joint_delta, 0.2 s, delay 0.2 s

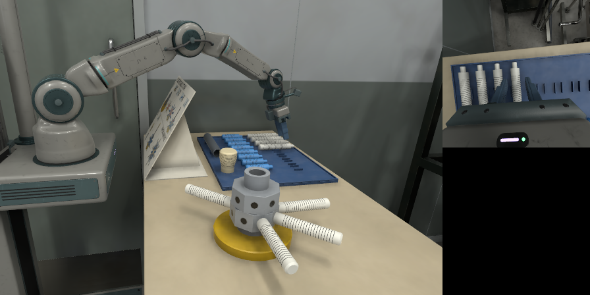R joints -11 60 4 57 -12 45 21, 792 156 70, 33 0 -94, -2 -100 0, 37. Torso joints 554. Base. Camera 275 -850 391, 24 91 -33, 97 -25 4

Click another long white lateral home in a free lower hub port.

R497512499493499496502500 B500500500
